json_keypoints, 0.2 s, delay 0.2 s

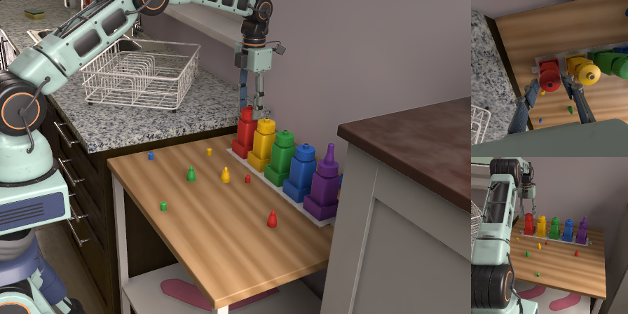R 674 139 149, 0 0 -100, 10 -100 0, 56. Base. Camera -85 -1015 700, 47 75 -46, 86 -51 5
{"arm": {"points": [673.6, 139.0, 269.2, 670.3, 176.6, 149.1, 677.5, 101.3, 149.2]}, "base": [0.0, 0.0, 0.000]}

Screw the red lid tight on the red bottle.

{"arm": {"points": [673.7, 138.7, 269.2, 642.5, 159.8, 149.1, 705.6, 117.9, 149.2]}, "base": [-0.1, 0.0, 0.000]}
